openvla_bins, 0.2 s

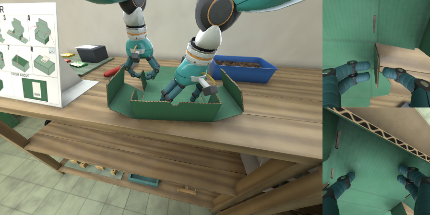R 63 -19 362, -12 61 78, -90 26 -35, 88, tips 0 -53 146, 12 52 146, -12 52 147. L -71 -121 450, 1 65 76, -100 -5 5, 21, tips 0 20 130, 12 -19 130, -12 -18 131. Base. Head 4 40. Camera 240, 0 -76 -65

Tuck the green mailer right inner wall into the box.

128 128 128 128 128 128 178 128 128 128 128 128 128 128 128 128 128 128 128 128 128 128 27 128 124 128 128 131 128 128 132 128 128 128 128 128 128
